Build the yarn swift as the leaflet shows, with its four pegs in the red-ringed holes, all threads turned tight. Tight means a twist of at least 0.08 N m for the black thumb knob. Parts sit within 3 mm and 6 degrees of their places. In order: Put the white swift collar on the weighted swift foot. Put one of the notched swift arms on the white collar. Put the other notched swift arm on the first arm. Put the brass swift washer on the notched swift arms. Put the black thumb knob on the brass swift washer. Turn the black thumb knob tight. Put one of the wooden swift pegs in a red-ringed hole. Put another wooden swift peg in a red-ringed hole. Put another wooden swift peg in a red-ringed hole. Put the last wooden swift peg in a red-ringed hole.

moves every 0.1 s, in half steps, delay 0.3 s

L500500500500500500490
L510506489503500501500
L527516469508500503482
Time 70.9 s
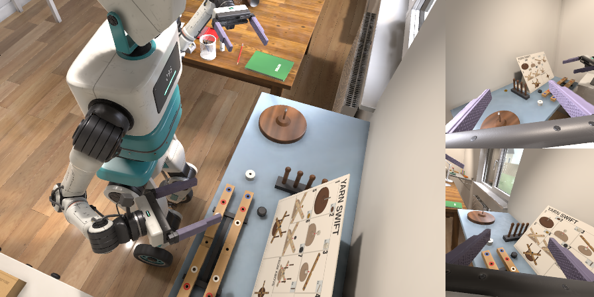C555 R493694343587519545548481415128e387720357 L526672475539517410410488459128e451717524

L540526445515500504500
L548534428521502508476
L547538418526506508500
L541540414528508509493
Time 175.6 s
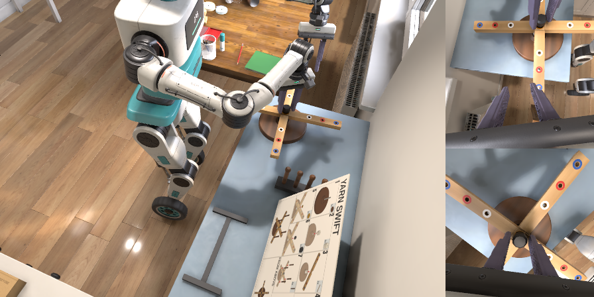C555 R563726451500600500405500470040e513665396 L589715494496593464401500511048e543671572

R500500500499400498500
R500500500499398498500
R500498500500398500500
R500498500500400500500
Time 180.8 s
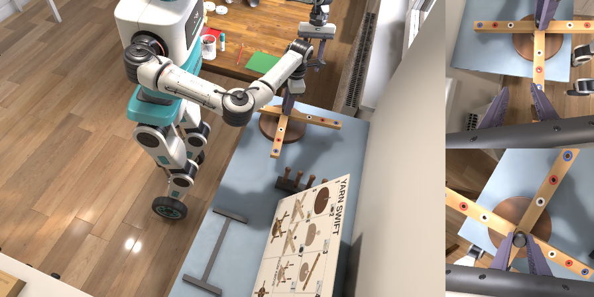C555 R563726451500600500498500400029e513663395 L589715494496593464401500511048e543671572

R502500499500600500500
R502500499500600500500
R502500499500598500500
R502500499502584499500
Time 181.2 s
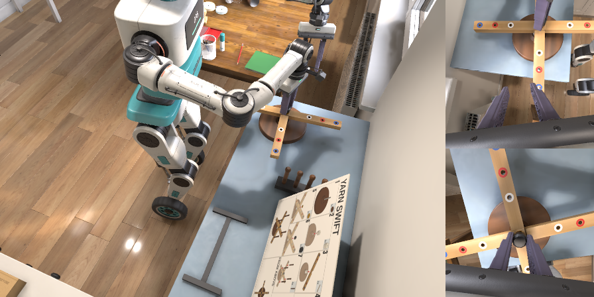C555 R563726451500600500430500429029e513664395 L589715494496593464401500511048e543671572

R502500499502564499500
R501500502500538500500
R501500502500514500509
hold
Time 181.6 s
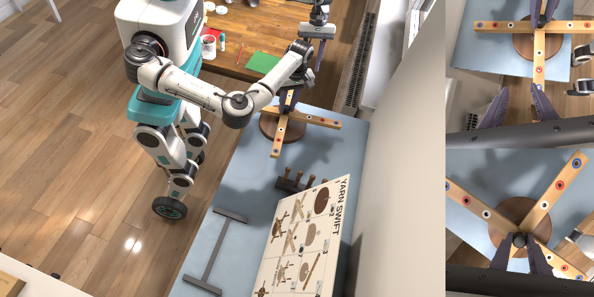C555 R563726451500600501401500487031e513666395 L589715494496593464401500511048e543671572

hold
hold
hold
R500500500500502500500
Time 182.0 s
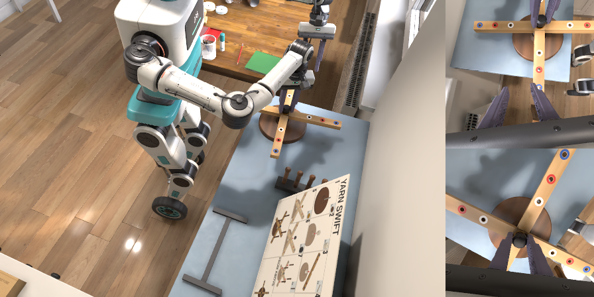C555 R563726451500600500400500497031e513666395 L589715494496593464401500511048e543671572

hold
hold
R500500500500478500500
R500500500500450500500
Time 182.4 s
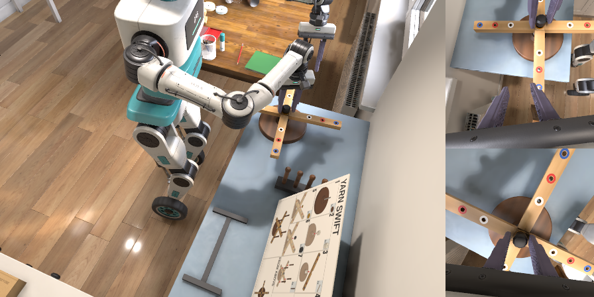C555 R564726451500600501400500498040e513666396 L589715494496593464401500511048e543671572

R500500500500430500500
R500500500500416500500
R500500500500410500500
R500500500500408500500
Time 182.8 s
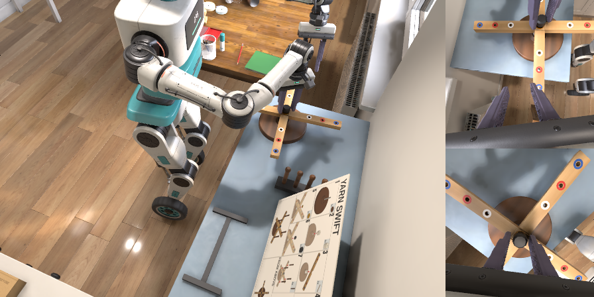C555 R564726451500600501404500473040e513666395 L589715494496593464401500511048e543671572

R500500500500408500500
R500500500500408500500
R500500500502408499500
R500500500502412499500
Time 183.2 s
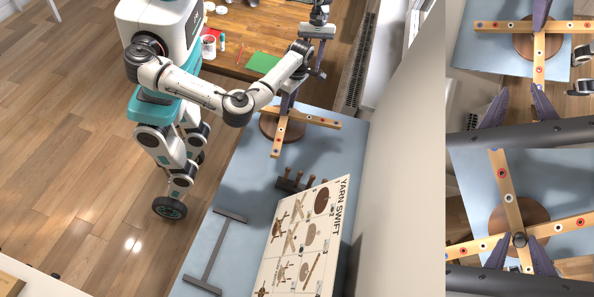C555 R564726451500600500443500418040e513664395 L589715494496593464401500511048e543671572

R500500500499424498500
R500500500500442500500
R498500501500468500500
R500500500500490500500
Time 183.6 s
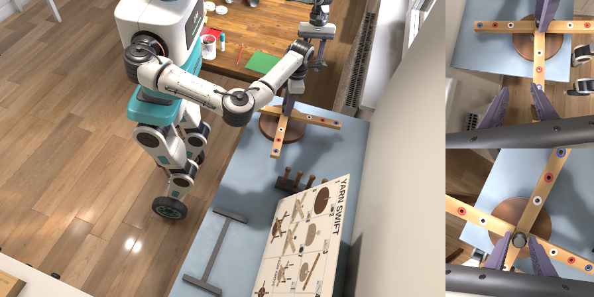C555 R564726451500600501507501400040e513663395 L589715494496593464401500511048e543671572

hold
hold
R500480500 L478494510
R499462498 L454486520
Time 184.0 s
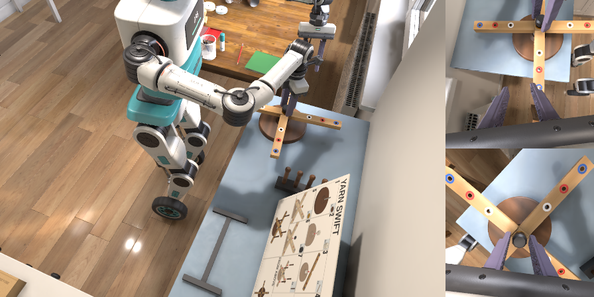C555 R564726451500600500528500404040e513662395 L589715494496593464401500511048e543671572

R499454498501502497500 L434480529
R499454494 L421478534
R498452486500504496500 L417476535
R497450475501504493497 L417476535
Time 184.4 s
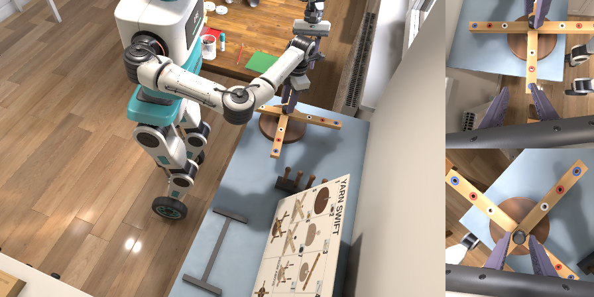C555 R564721451500600500527500404040e513660395 L583713497497593464401501511048e541672576

R495450453502506490500 L424478532
R492450433503510488500 L435482527
R489460417504512485500 L450486520
R490470409503512483500 L467490514
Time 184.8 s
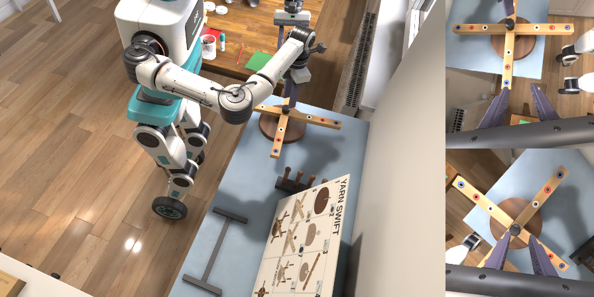C555 R563710446505600501524500403040e511656391 L565708505497593464401502511048e534671590

R488480406503512483500 L484496508
R489486403503512483500 L495498503
R489492403501512484500
R487496404500512482497
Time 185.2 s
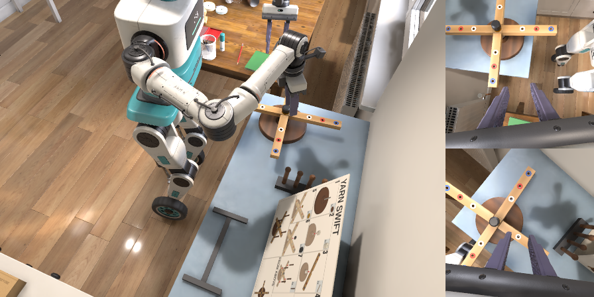C555 R561701427518598503516500401037e500653375 L555705509497593464401501511048e529669597

R487504404500512482500
R487510404500512482500
R489524408499512485500
R490536414499512485500
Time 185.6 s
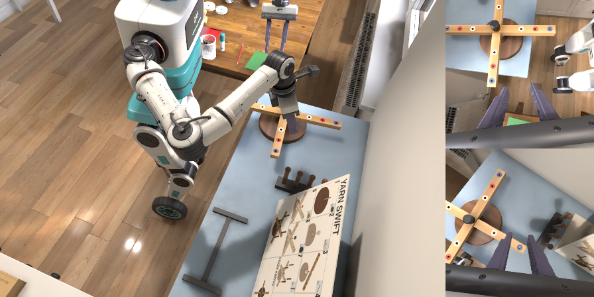C555 R558700406532595502506500400034e482655362 L555705509496593464401500511048e528669597

R492548437498508487500
R494556461498506492497
R498550481499504494500
R500536491
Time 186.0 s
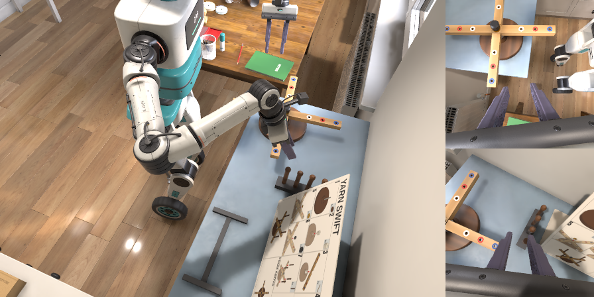C555 R556706386543590499497500400034e463658354 L555705509496593464401500511048e528669597

R501518497499502498500
hold
hold
hold
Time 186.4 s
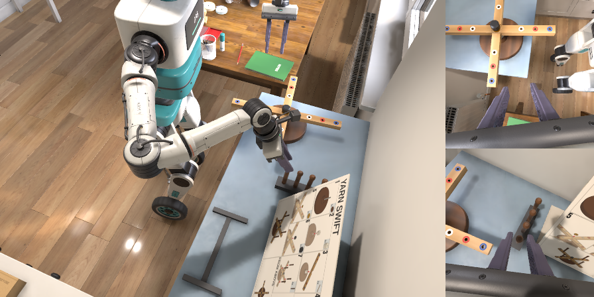C555 R556716382547588498495500400031e456661353 L555705509496593464401500511048e528669597

R500500500
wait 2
R504522498
R507544497
R506552499
R503550501
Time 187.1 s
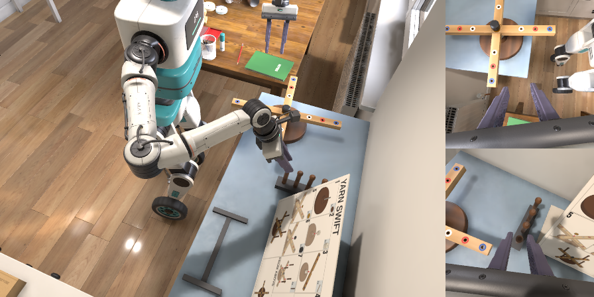C555 R556716382547588497495500400031e456661353 L555705509496593464401500511048e528669597

R500544500
R500538500
R500534500
R498530501
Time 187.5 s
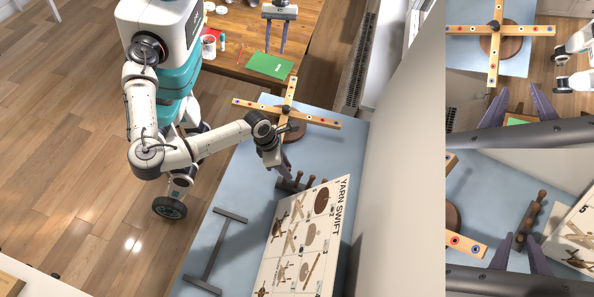C555 R557727382547588497495500400031e457664354 L555705509496593464401500511048e528669597

R500518500
hold
hold
R500498500500500500469
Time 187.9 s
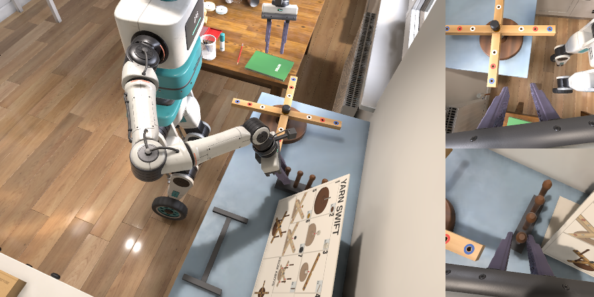C555 R557735382547588497495500400031e457666354 L555705509496593464401500511048e528669597

hold
hold
hold
hold
hold
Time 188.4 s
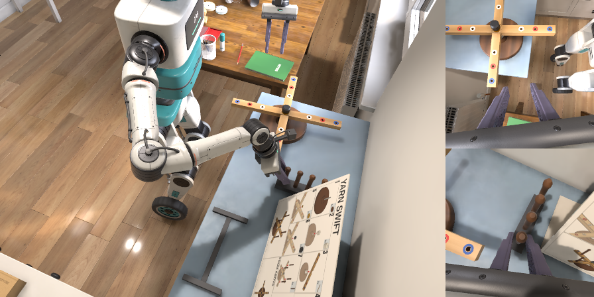C555 R557735382547588497495500400017e457666354 L555705509496593464401500511048e528669597

R500480500
R500460500
R498452501e498478496
R499450503501498502500
R503438510501496502500
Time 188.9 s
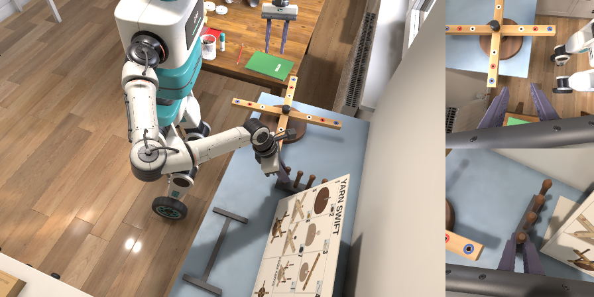C555 R557733382547588497495500400013e457666354 L555705509496593464401500511048e528669597

R505430520500494500500
R509426542500492500500
R513428565500490500500
R515438582500488500500
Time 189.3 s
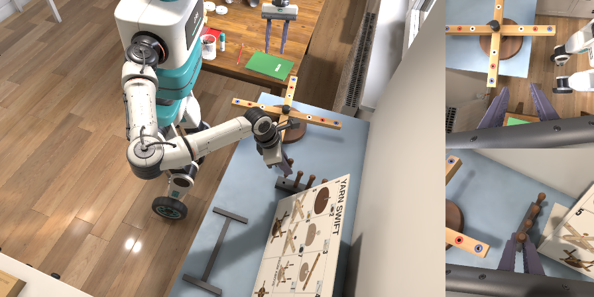C555 R557721383546589498496500400013e457662353 L555705509496593464401500511048e528669597

R517450592500488500500
R518460598500486500500
R519468600500486500500
R519474600502486499500e569486533
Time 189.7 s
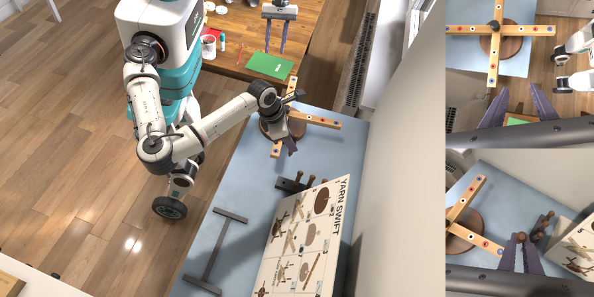C555 R559705396547588502504500400013e466659355 L555705509496593464401500511048e528669597

R520478601502484499500
R518482602502484499500
R519486604500486500500
R519488604500486500500
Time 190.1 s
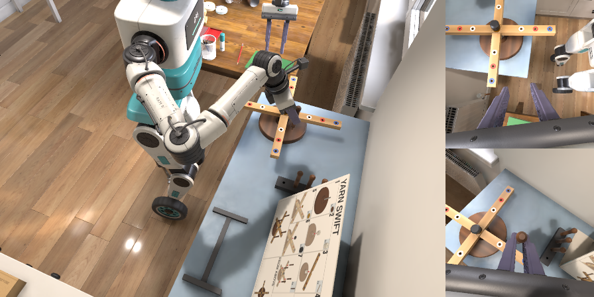C555 R563698418546588506514500401013e481657362 L555705509496593464401500511048e528669597

R517492605502484499500
R519496604502484499500 L500500500
R519500604502486499500
R519508604502486499500e550494567
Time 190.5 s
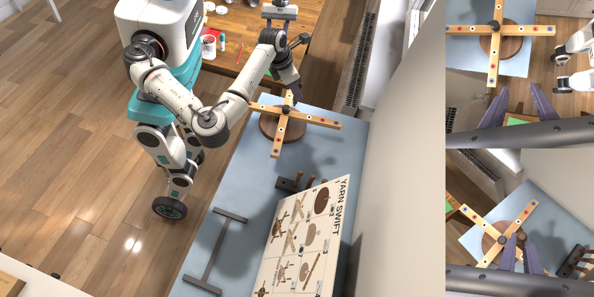C555 R567694441545589512525500403013e497655373 L555705509496593464401500511048e528669597

R517516600501486497500
R516532594499488498500
R514550584500490500500
R509564560502490499500
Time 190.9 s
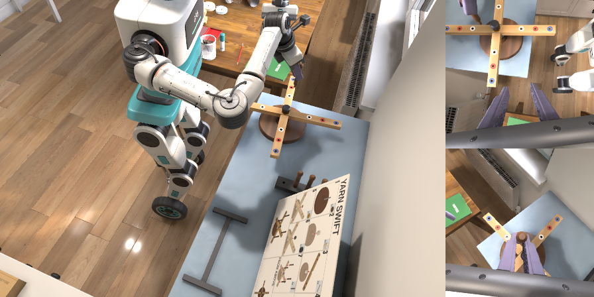C555 R571695465543589517536501407013e509654388 L555705509496593464401500511048e528669597

R506568535502492499500
R502558514502496499500
R500540504
R500520500
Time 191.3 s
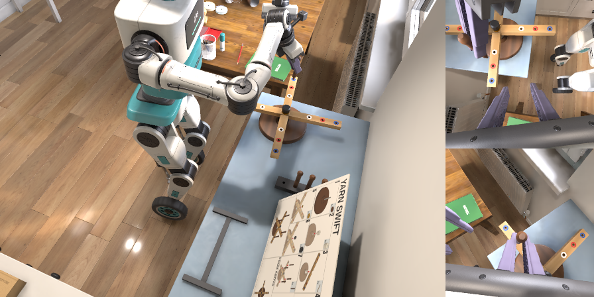C555 R574705483542589520544500410013e516658401 L555705509496593464401500511048e528669597

hold
hold
hold
hold
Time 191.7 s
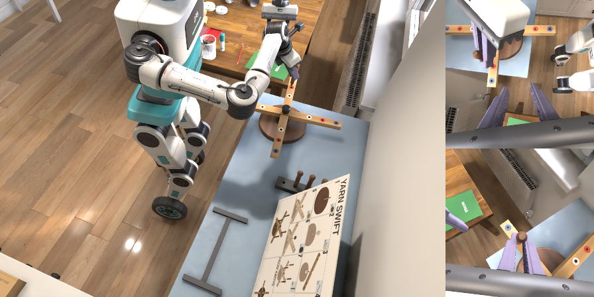C555 R574714485542588522545500411013e516663402 L555705509496593464401500511048e528669597

R502504499
R502508499
R502508499
R500508500
R499508498
R499508498
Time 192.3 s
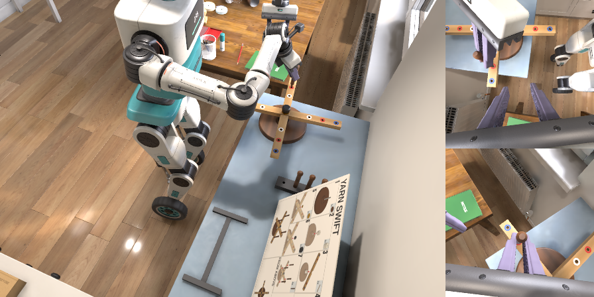C555 R574715485542588522545500411013e516664402 L555705509496593464401500511048e528669597

hold
hold
hold
R501502502
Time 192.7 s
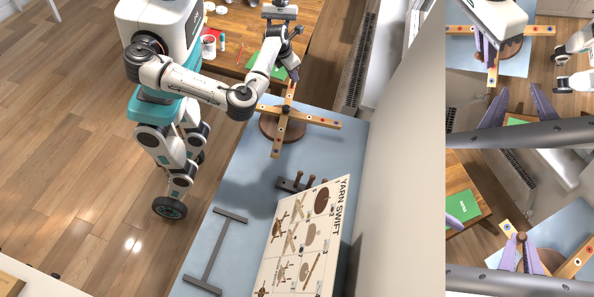C555 R574717485542588522545500411013e515665402 L555705509496593464401500511048e528669597

hold
R499500503
hold
hold
hold
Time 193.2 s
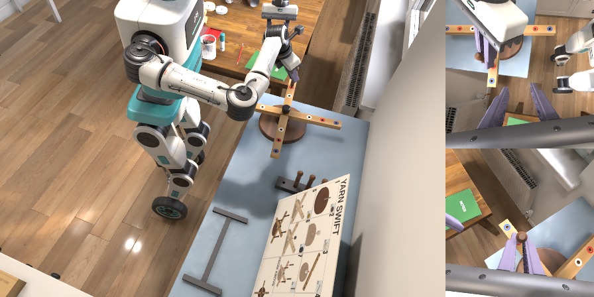C555 R574717485542588522545500411013e515665402 L555705509496593464401500511048e528669597

hold
R500502500
R500506500
R498510501
R498510501
R500508500
R500508500
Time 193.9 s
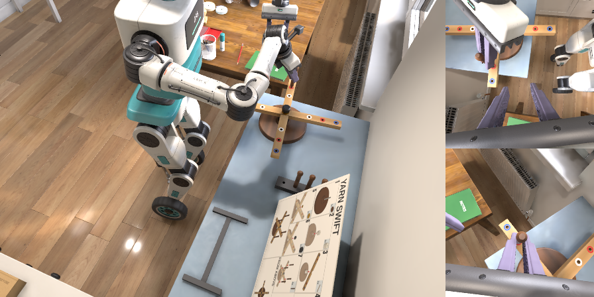C555 R574718485542588522545500411013e515665402 L555705509496593464401500511048e528669597

hold
hold
hold
R500500500500500500527
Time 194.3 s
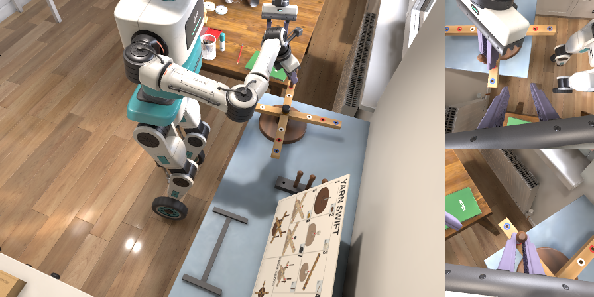C555 R574720485542588522545500411013e515666402 L555705509496593464401500511048e528669597

hold
hold
hold
hold
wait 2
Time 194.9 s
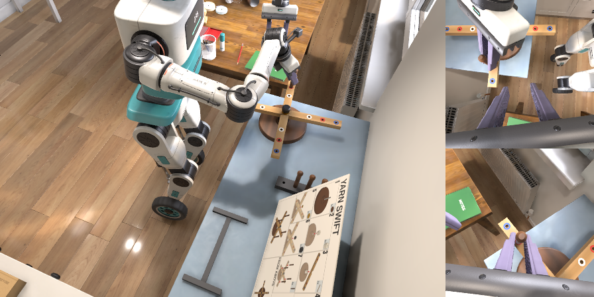C555 R574720485542588522545500411030e515666402 L555705509496593464401500511048e528669597

hold
hold
hold
hold
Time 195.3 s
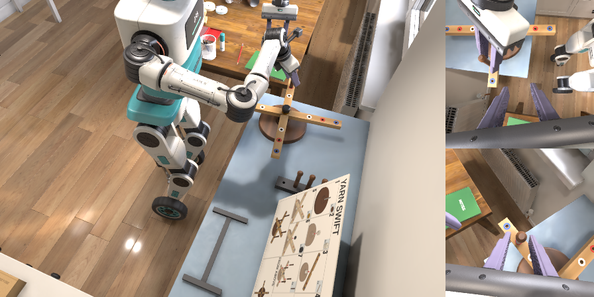C555 R574720485542588522545500411040e515666402 L555705509496593464401500511048e528669597

hold
R496482497
R491462495
R484456490
R477462484
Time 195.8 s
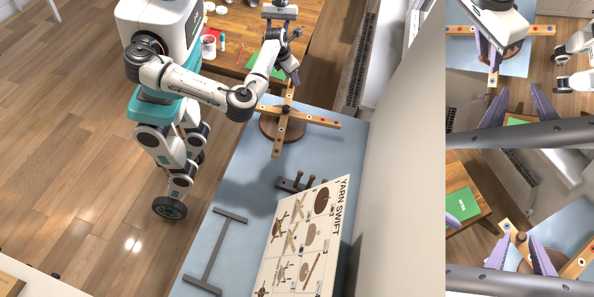C555 R574720485542588522545500411040e515666402 L555705509496593464401500511048e528669597

R470466470498502501500
R464474453499506503497
R469488431499510503500
R477502411499516503500
